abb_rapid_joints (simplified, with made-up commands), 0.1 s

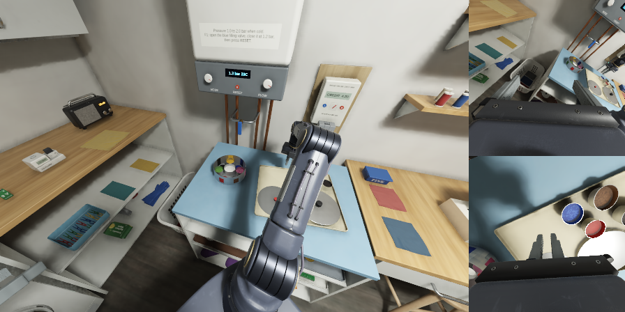R joints 64 34 5 62 -14 68 14, 301 -697 881, 0 1 -100, -94 -33 0, 15. L joints 16 -9 -13 121 54 61 91, 396 230 1088, 58 -70 -41, -61 -71 35, 110. Torso joints 466. Base. Head -41 41. Camera 35 -57 1487, 56 -49 -66, -66 -75 0
T_ROB_R: MoveAbsJ [64.0,33.6,5.2,61.9,-13.5,67.9,14.0], v10, fine, tool0;
T_ROB_R: g_MoveTo 15.1;
T_ROB_L: MoveAbsJ [15.8,-9.2,-12.6,120.9,54.5,60.5,91.1], v10, fine, tool0;
T_ROB_L: g_MoveTo 110.0;
Set_torso [465.7];
Set_base [0.0,0.0,0.0];
Set_head [-41.3,41.3];

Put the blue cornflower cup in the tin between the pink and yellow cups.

T_ROB_R: MoveAbsJ [69.0,36.7,6.3,57.1,-13.3,68.2,2.2], v300, fine, tool0;
T_ROB_L: MoveAbsJ [15.8,-9.2,-12.6,120.9,54.4,60.5,91.2], v10, fine, tool0;
Set_base [-0.1,0.0,0.0];
Set_head [-41.2,41.3];
